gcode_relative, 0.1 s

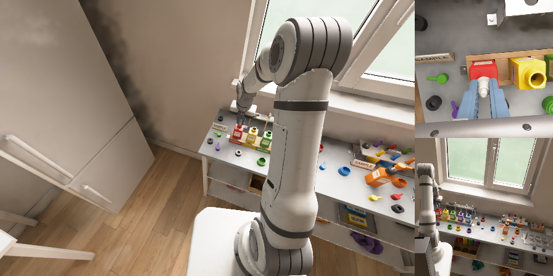R 594 61 147, 16 -5 -99, -25 -97 0, 13. Base. Camera -1 159 750, 61 7 -79, 12 -99 0

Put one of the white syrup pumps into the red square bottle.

G91 G1 X0.0 Y0.0 Z-0.4 A0.0 B0.0 C0.0 S9.5
